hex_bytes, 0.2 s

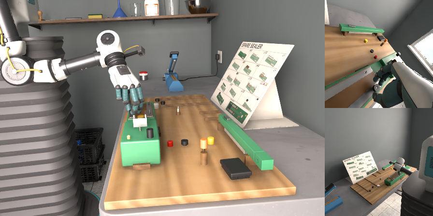R -104 220 795, -1 100 1, 53 1 -85, 21, tips 12 28 124, 28 65 125, 7 64 124, -10 41 58, -22 41 52. Base. Camera 315, -1 27 96, 100 5 0

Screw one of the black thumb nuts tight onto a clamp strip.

8048017FC7F2805273B9280A8078018008008007F57F480C8017F382F80C7F0828800800800
